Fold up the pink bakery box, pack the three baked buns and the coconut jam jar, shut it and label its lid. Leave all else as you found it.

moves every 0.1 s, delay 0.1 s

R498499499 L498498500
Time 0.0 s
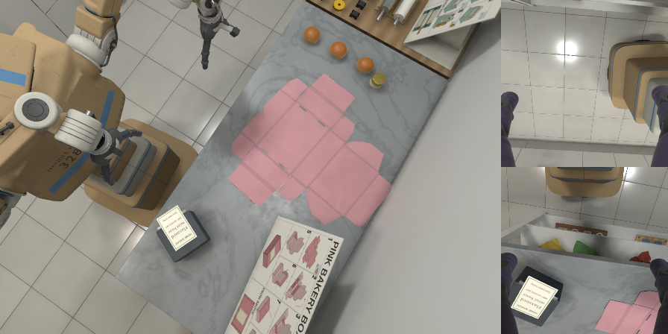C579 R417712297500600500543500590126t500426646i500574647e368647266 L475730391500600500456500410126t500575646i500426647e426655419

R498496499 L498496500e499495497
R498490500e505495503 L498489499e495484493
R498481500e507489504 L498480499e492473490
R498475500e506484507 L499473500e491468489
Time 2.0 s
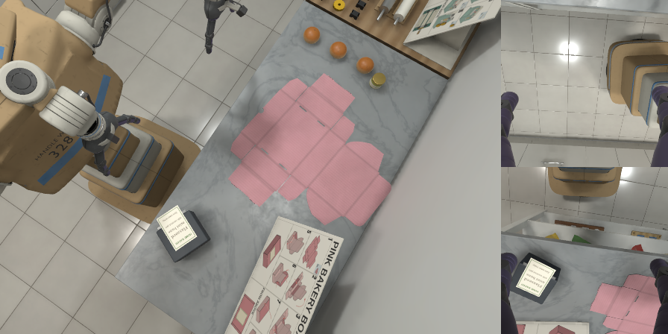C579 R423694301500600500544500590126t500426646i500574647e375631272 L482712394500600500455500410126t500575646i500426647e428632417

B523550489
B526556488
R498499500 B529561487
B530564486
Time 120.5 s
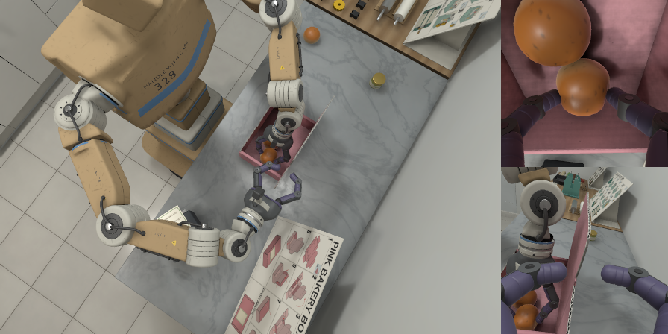C579 R525701287557524579582479447029t500476630i500522630e428688253 L517757308481594472584501446042t500529646i500470647e520679382

L499504502
hold
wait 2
L500499503
L501499504
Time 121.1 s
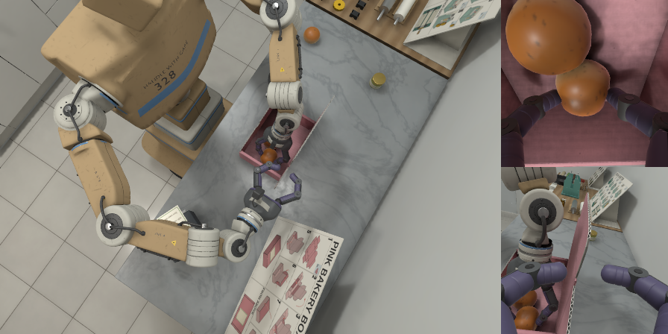C579 R525701287557523579582479447029t500476630i500522630e428688253 L517759308482594472584500446042t500529646i500470647e520681382

hold
hold
hold
Lt500516500i500484500
Lt500517500
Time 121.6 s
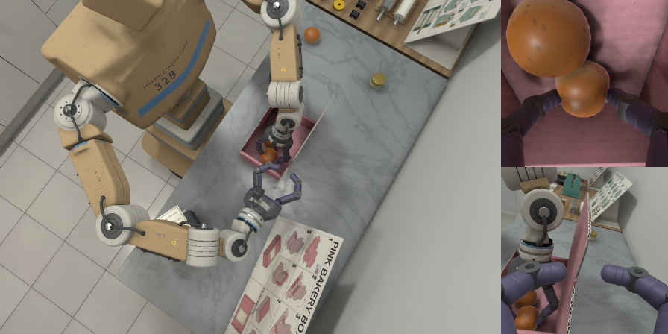C579 R525701287557523579582479447029t500476630i500522630e428688253 L518760308482594472584500446042t500529646i500470647e521681382

Li500486499
hold
Lt500504499
Lt500504499
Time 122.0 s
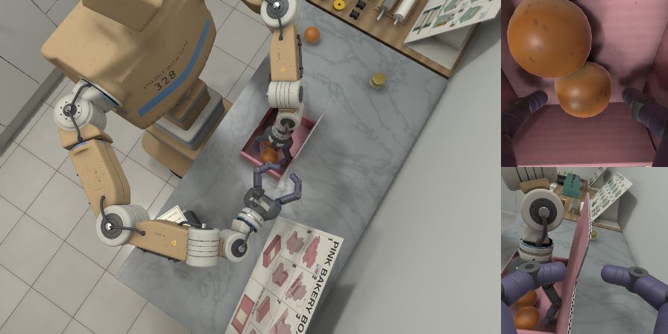C579 R525701287557523579582479447029t500476630i500522630e428688253 L517760308482594472584500446074t500545646i500455647e521681382

Lt500504499
hold
Lt500499500
Lt500496501
Lt500493501
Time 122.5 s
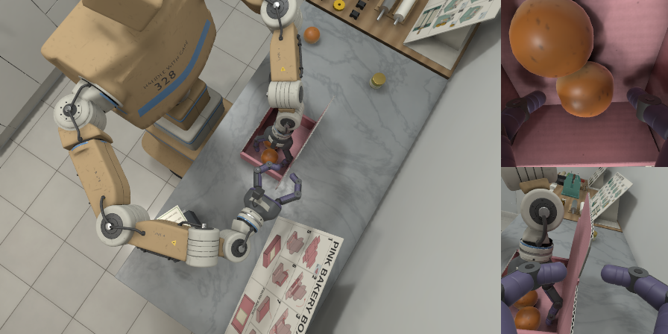C579 R525701287557523579582479447029t500476630i500522630e428688253 L518760308482594472584500446079t500549645i500454646e521681382

Lt500497500
L499498503t500501500
L499492503
L499483504
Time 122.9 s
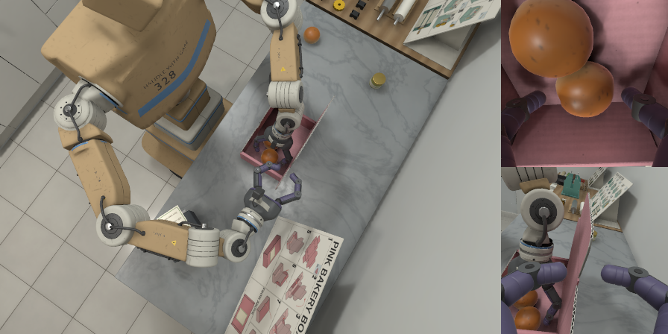C579 R525701287557523579582479447029t500476630i500522630e428688253 L517759309482594472584500446074t500545646i500454646e521680382

L498471506
L497463511
L500461522e510473520
L504466534500502500500
